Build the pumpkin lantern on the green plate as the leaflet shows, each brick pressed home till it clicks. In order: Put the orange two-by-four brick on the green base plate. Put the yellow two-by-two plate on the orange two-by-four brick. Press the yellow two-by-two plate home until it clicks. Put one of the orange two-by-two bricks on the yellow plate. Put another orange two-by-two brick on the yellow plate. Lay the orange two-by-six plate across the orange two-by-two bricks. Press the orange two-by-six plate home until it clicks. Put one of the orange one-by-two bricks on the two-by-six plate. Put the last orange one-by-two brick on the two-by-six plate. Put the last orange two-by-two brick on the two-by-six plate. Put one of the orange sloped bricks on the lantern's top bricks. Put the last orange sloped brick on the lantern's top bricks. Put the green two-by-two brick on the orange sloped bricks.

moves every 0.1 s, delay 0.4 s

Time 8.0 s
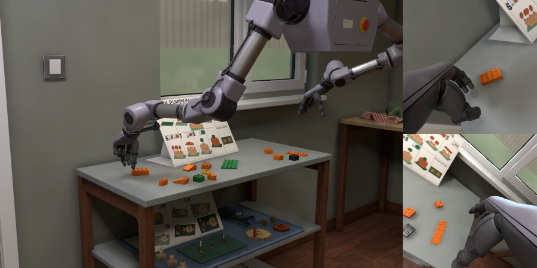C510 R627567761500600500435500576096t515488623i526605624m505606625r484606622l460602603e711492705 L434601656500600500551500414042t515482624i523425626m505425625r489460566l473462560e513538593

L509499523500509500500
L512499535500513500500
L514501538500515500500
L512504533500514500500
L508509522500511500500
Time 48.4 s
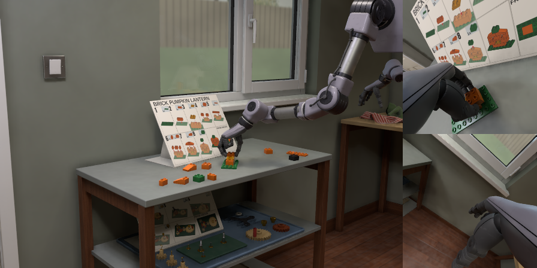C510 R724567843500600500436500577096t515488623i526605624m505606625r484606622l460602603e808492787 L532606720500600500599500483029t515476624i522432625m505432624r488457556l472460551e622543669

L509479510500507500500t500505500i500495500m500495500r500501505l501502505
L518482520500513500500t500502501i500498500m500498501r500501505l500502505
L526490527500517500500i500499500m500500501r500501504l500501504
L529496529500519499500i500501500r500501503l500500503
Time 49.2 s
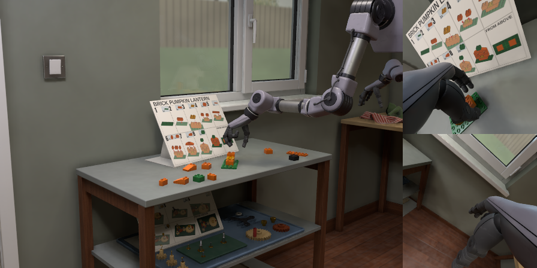C510 R724567843500600500436500577096t515488623i526605624m505606625r484606622l460602603e808491787 L541596728499600500593501463044t514483624i523424625m505424625r489459564l473462558e626544667

L526502527500519500500
L526503527500519499500
L526504527500519499500
L526503527500519499500
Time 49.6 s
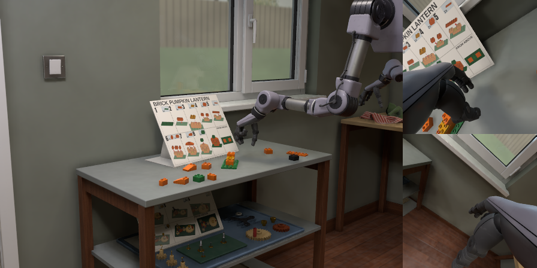C510 R724567843500600500436500577096t515488623i526605624m505606625r484606622l460602603e808492787 L552597741499600500579501438043t514483625i523425625m505425625r489460566l473462559e633546672

L527504528500519499500
L527505528501519500500
L527506528501519500500
L525507526500516499500
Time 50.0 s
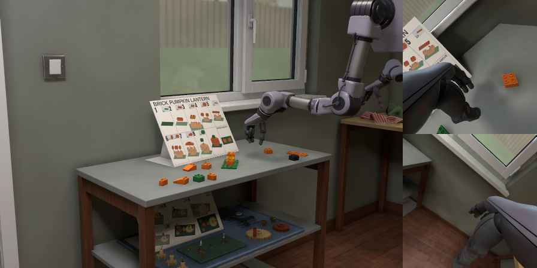C510 R724567843500600500436500577096t515488623i526605624m505606625r484606622l460602603e808492787 L564598752499600500557500418043t514483625i523425625m505425625r489460566l473462559e638547679

L519508520500513499500
L512509512500509500500
L506506505
hold
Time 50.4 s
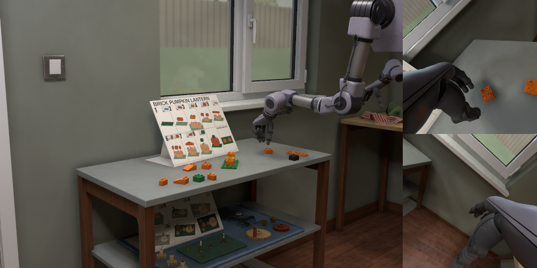C510 R724567843500600500436500577096t515488623i526605624m505606625r484606622l460602603e808492787 L576600765499600500532500405043t514483625i523425625m505425625r489460566l473462559e642547687

hold
hold
L500509499500501500500
L500517498t501498500i500501500m500502500
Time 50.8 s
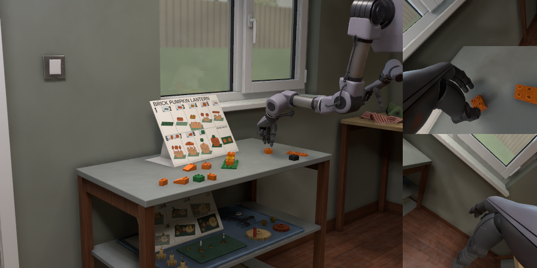C510 R724567843500600500436500577096t515488623i526605624m505606625r484606622l460602603e808492787 L580603769500600500522500402043t514483625i523425625m505425625r489460566l473462559e643546693

L500519498t501494500i500505500m500506500
L500517500t500491500i499508500m500509500
L500511500t500495500i499509500m500505500
L500504500t500495500i500505500m500505500
Lt501493498m500504498
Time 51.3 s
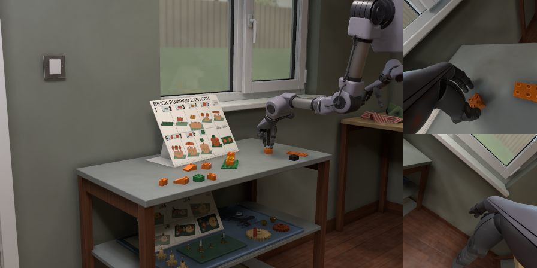C510 R724567843500600500436500577096t515488623i526605624m505606625r484606622l460602603e808492787 L580607769500600500521500402042t515482625i523425625m505425625r489460566l473462559e643546693

Lt502476493i499509497m500511496r500499498l500500498
Lt504463485i499517494m500517492r500500497
Lt504463485i499518494m500518492r500500497l500500497
Lm500519492r500500497
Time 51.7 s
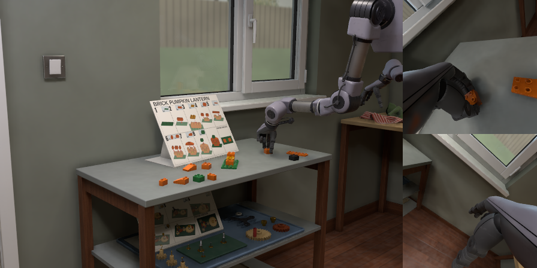C510 R724567843500600500436500577096t515488623i526605624m505606625r484606622l460602603e808491787 L580611769500600500521500402029t515476625i522432626m505432626r489460566l473462559e642546693

Lt504465485m500518492r500500497l500500498
L500499500t504469488i499516495m500516493r500500497l500500498
L500490500t503472490i499514496m500515495r500499497l500500498
L499479498500499500500t503474491i499513496m500514495r500499497l500499498
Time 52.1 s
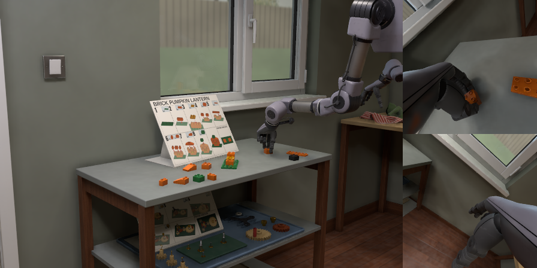C510 R724567843500600500436500577096t515488623i526605624m505606625r484606622l460602603e808492787 L580612769500600500521500402026t515474624i522433625m505433625r489460563l473462557e642546693

L490474488500494500500t503476492i499512496m500513495l500499498
L481473477500488500500t503478493i499511497m500512495r500499498l500499498
L474479468500483500500t502479494m500512496
L470486463500481500500t502480494r500499499l500499499
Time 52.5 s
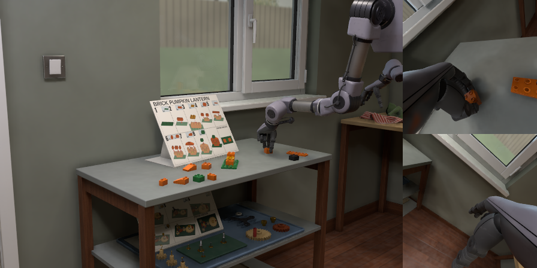C510 R724567843500600500436500577096t515488623i526605624m505606625r484606622l460602603e808492787 L580610769500600500521500402026t515474624i522433625m505433625r489460559l473462554e642546693

L469491461500481499500t502478494r500499499
L469491462500480500500t502477493l500499499
L471492464500480500500t503475492i499512497m500513495
L473495465500481500500
